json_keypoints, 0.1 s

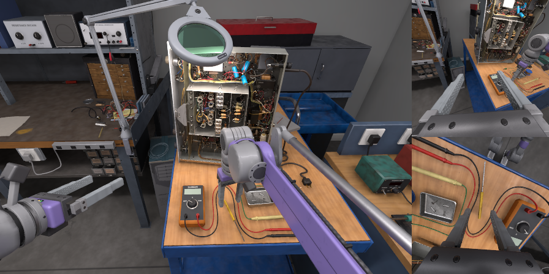R 475 -89 976, 0 0 -100, -29 96 1, 47. L 379 222 1176, 85 -37 -37, -31 -93 21, 80. Camera 48 -2 1533, 81 -2 -58, -3 -100 0
{"right": {"points": [475.0, -89.5, 1095.7, 484.1, -121.1, 975.5, 464.9, -56.9, 975.9]}, "left": {"points": [277.1, 266.1, 1219.9, 364.0, 175.5, 1186.3, 394.8, 268.1, 1164.8]}}

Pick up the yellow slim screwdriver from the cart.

{"right": {"points": [477.3, -87.1, 1092.7, 487.4, -119.0, 972.7, 467.6, -55.1, 972.7]}}
